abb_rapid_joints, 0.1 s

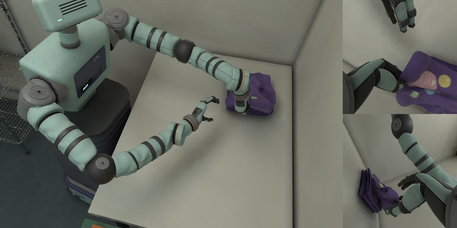R joints 78 34 -76 86 64 10 -17, 564 125 135, 50 65 -57, -9 70 71, 59, tips 13 4 105, 18 75 105, 3 76 105. L joints 83 25 -36 52 79 -124 -21, 668 212 144, 23 78 -58, -16 62 77, 1, tips 14 -35 103, 19 -48 105, 3 -48 103. Torso joints 224. Base. Camera 732 -584 1018, -27 55 -79, 90 44 0
T_ROB_R: MoveAbsJ [77.8,34.1,-76.1,85.9,63.8,9.7,-16.7], vmax, fine, tool0;
T_ROB_R: g_MoveTo 59.1;
T_ROB_R: Set_thumb [12.7,3.7,105.0];
T_ROB_R: Set_index [18.2,75.3,105.5];
T_ROB_R: Set_middle [3.2,75.5,105.0];
T_ROB_L: MoveAbsJ [82.8,25.1,-36.4,51.6,79.2,-124.4,-21.5], vmax, fine, tool0;
T_ROB_L: g_MoveTo 1.0;
T_ROB_L: Set_thumb [13.9,-34.7,103.2];
T_ROB_L: Set_index [18.6,-48.4,105.0];
T_ROB_L: Set_middle [3.3,-48.1,103.4];
Set_torso [223.6];
Set_base [0.0,0.0,0.0];

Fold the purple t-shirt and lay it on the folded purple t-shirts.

T_ROB_R: MoveAbsJ [79.7,34.1,-78.8,85.2,65.1,12.4,-17.5], vmax, fine, tool0;
T_ROB_R: g_MoveTo 59.2;
T_ROB_R: Set_thumb [12.7,3.5,105.0];
T_ROB_R: Set_index [18.2,75.5,105.5];
T_ROB_R: Set_middle [3.3,74.9,105.0];
T_ROB_L: MoveAbsJ [82.8,25.3,-36.2,52.0,79.4,-124.5,-21.3], vmax, fine, tool0;
T_ROB_L: g_MoveTo 0.0;
T_ROB_L: Set_thumb [14.1,-46.6,98.2];
T_ROB_L: Set_index [17.4,-38.2,101.0];
T_ROB_L: Set_middle [3.4,-46.3,102.6];
Set_base [0.0,0.1,0.0];
